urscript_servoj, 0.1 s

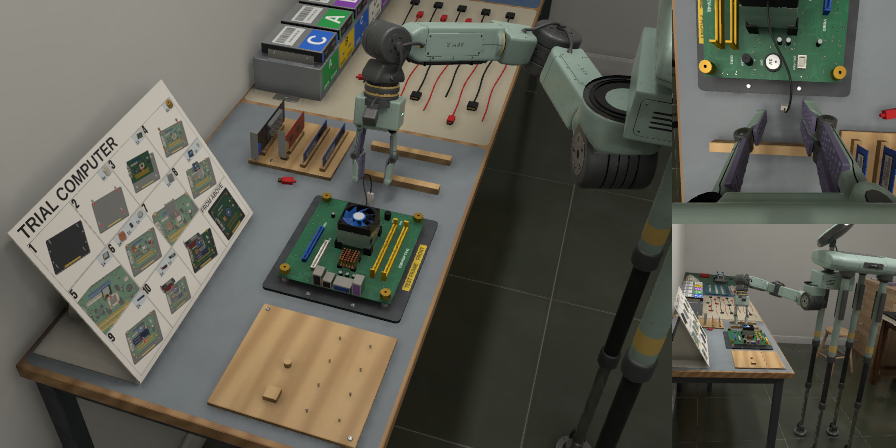R joints 73 87 -77 118 -73 91 -45, 632 -34 52, -2 31 -95, 100 4 -1, 44. Torso joints 601. Base. Camera 302 1089 936, 26 -71 -65, -94 -33 -1
servoj([1.2681, 1.5220, -1.3371, 2.0594, -1.2728, 1.5890, -0.7837])
rq_move(162)
set_torso([0.601])
set_base([0.000, 0.000, 0.0000])

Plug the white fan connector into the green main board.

servoj([1.2704, 1.5146, -1.3512, 2.0651, -1.2890, 1.5811, -0.7841])
set_base([0.000, 0.000, 0.0001])
